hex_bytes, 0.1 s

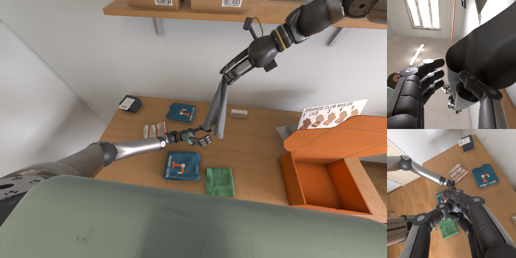R 117 275 391, -68 73 9, 38 25 89, 0, tips 0 -2 142, 23 -5 144, 0 10 151, -23 -5 144. L 77 596 346, 93 -34 -12, 12 0 99, 27, tips 0 23 145, 23 -21 147, 0 -21 147, -23 -21 147. Base. Head 7 57. Camera 1633, 0 84 54, 100 0 0

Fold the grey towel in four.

800800800800800800FFF800800800800800800800800800800800800800800800800800800C9E800800800800800800800800800800800800800800800800800
